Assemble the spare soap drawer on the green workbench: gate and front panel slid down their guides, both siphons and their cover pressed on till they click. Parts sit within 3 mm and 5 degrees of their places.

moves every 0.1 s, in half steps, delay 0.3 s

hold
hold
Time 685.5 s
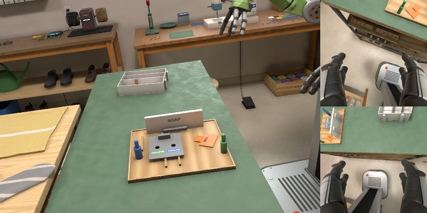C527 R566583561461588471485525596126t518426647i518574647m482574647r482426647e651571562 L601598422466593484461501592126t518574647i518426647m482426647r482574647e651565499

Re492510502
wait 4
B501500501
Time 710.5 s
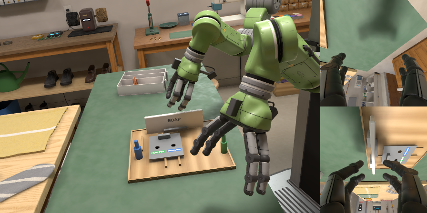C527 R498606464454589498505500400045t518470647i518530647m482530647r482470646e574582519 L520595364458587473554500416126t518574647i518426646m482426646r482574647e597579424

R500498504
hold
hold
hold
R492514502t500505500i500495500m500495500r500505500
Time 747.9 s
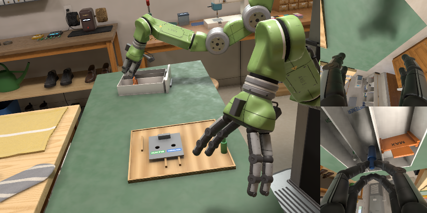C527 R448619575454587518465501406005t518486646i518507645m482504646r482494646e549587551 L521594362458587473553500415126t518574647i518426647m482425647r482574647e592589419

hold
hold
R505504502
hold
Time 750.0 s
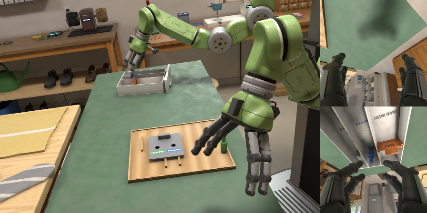C527 R455608571454587516467500406046t519469646i518531646m482530646r482470646e553586549 L521594363458587473553500415126t518574647i518426647m482425647r482574647e592589419

R561498390499472494500
R562502389499470494500
R562504389497470495500
R561504388497470495500
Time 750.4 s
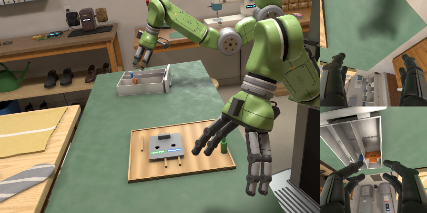C527 R468602553455589510481501402045t519469646i518531646m482530646r482470646e561587544 L521594363458587473554500416126t518574647i518426647m482425647r482574647e592589419

R562504389497470495500
R561504388497470495500
R561504388496470497500
R561504388497468499500e529502487
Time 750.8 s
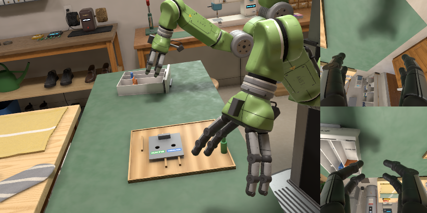C527 R480603529457590500502501400045t519469646i518531646m482530646r482470646e571589539 L521594363458587473553500416126t518574647i518426647m482425647r482574647e592589419

R564506388497468499500e525502487
R562504389496470500500e518504486
R562504389496470500500e512506485
R562504389496468500500e509504482
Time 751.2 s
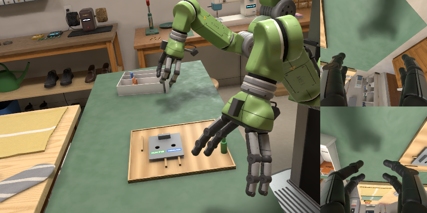C527 R493603505459591490523500403045t519469646i518531646m482530646r482470646e578590536 L521595363458587473553500416126t518574647i518426647m482425647r482574647e592588419

R561504388496468502500e506502481
R561504388495470503500e504502478
R564504388495470503500e501504472
R562504389496470505500
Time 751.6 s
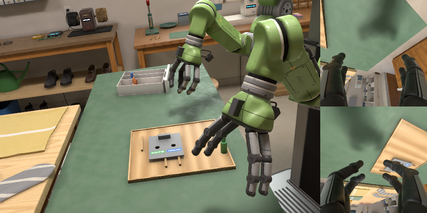C527 R506604481462590480544499410045t519469646i518531646m482530646r482470646e581591533 L521595363458587473553500416126t518574647i518426647m482425647r482574647e592589419

R562502389496468505500
R561504390494470505500
R557506397494472505500
R550508409494476505500
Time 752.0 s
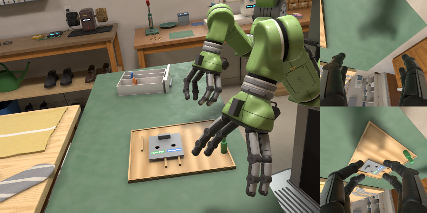C527 R519605458464589471562499421045t519469646i518531646m482530646r482470646e582591527 L521595362458587473553500416126t518574647i518426647m482425647r482574647e592589419

R535512428495482503500
R521512453496488502500
R510506479
hold
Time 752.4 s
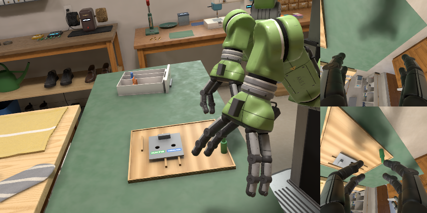C527 R530607436467587462576500435045t519469646i518531646m482530646r482470646e582592518 L521595362458587473554500416126t518574647i518426647m482425647r482574647e592589419

L502498504
hold
hold
hold
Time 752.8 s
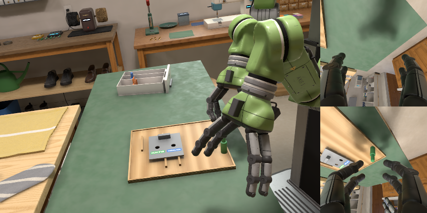C527 R533608429469586460579500439045t519470646i518531646m482530646r482470646e582592516 L521595362458587473553500415126t518574647i518426647m482425647r482574647e592589419

R500498504
hold
hold
hold
R493512495t500505500i500496500m500495500r500504500e498494501 Le505492504
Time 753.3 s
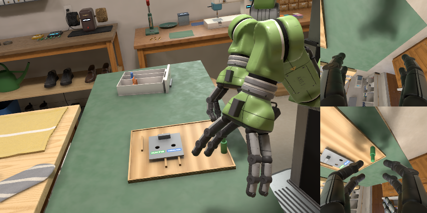C527 R533608429469586459579500439045t519470646i518531646m482530646r482470646e582592516 L521595362458587473553500415126t518574647i518426647m482425647r482574647e592589419

R486524487
R485530483498498501500t500505500r500504500
R486530485t500505500i500496500m500495500r500504500
R487526489t500505500i500496500m500495500r500504500
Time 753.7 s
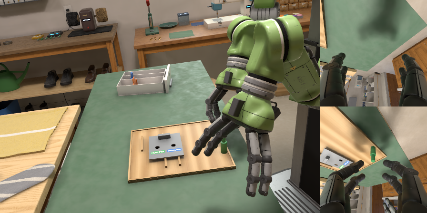C527 R532610428469586459579500439041t519472646i518529646m482528646r482472646e582592516 L521594362458587473553500415126t518574647i518426647m482425647r482574647e592588419

R493524490t500505500r500504500
R497514495t500505500i500496500m500495500r500504500
Rt500504500i500496500m500495500r500504500
Rt500505500r500504500
